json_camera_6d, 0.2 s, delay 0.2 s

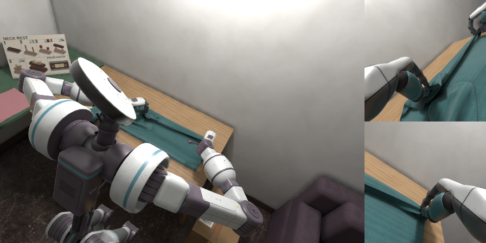R 174 140 1564, 3 40 91, 49 -80 34, 0, tips 22 56 150, 31 67 154, 6 66 153. L -272 -71 1634, 19 49 85, -82 56 -15, 0, tips 22 -51 151, 29 -70 154, 5 -66 153. Base. Camera 2027, 15 -68 -72
{"right": {"position": [0.174, 0.140, 1.564], "rotation": [-0.869, -0.442, 0.223, 0.494, -0.800, 0.339], "gripper": 0.000, "thumb": [0.022, 0.056, 0.150], "index": [0.031, 0.067, 0.154], "middle": [0.006, 0.066, 0.153]}, "left": {"position": [-0.272, -0.071, 1.634], "rotation": [0.548, 0.666, -0.506, -0.816, 0.560, -0.146], "gripper": 0.000, "thumb": [0.022, -0.051, 0.151], "index": [0.029, -0.070, 0.154], "middle": [0.005, -0.066, 0.153]}, "base": [0.000, 0.000, 0.000]}

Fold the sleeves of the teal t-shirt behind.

{"right": {"position": [0.172, 0.141, 1.563], "rotation": [-0.868, -0.444, 0.220, 0.495, -0.803, 0.332], "gripper": 0.000, "thumb": [0.024, 0.074, 0.142], "index": [0.029, 0.053, 0.147], "middle": [0.006, 0.060, 0.150]}, "left": {"position": [-0.274, -0.069, 1.632], "rotation": [0.534, 0.671, -0.514, -0.824, 0.549, -0.138], "gripper": 0.000, "thumb": [0.024, -0.073, 0.142], "index": [0.029, -0.053, 0.147], "middle": [0.006, -0.061, 0.150]}, "base": [0.000, 0.000, 0.000]}
